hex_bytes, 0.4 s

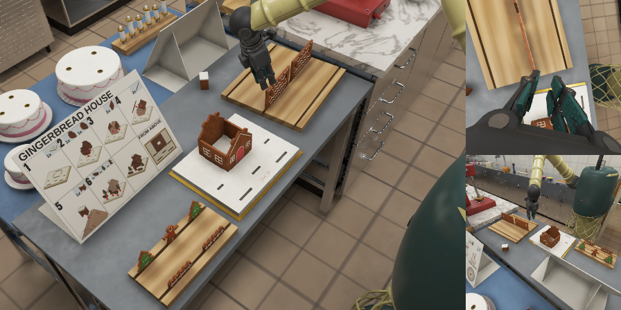R 87 897 1084, 28 95 14, 44 1 -90, 24. Camera 1082, -1 76 65, 100 1 0

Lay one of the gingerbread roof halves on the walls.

94873D7D86177CEDFCC8E
